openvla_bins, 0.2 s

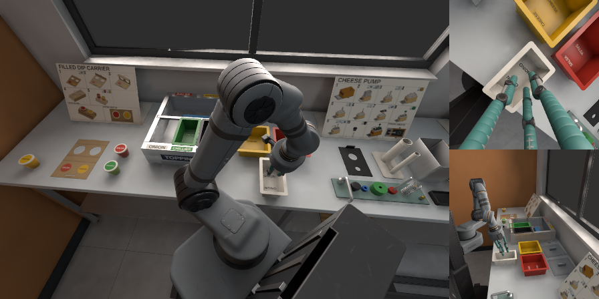R 202 86 748, 2 39 92, 10 -92 39, 32. Base. Head -42 52. Camera 740, 0 -62 -79

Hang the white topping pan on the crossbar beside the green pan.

128 131 134 128 128 128 64 128 128 128 128 128
